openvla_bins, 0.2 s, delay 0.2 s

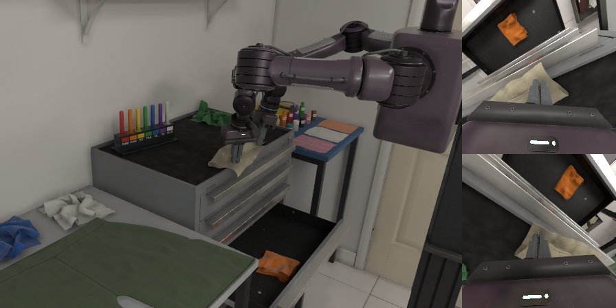R 103 -45 1534, -24 90 37, 16 41 -90, 2. L 15 16 1374, -12 84 53, -92 10 -37, 3. Base. Camera 1545, 7 -92 -39

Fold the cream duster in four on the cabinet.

128 128 128 128 128 128 0 128 128 128 128 128 128 7 128 128 128
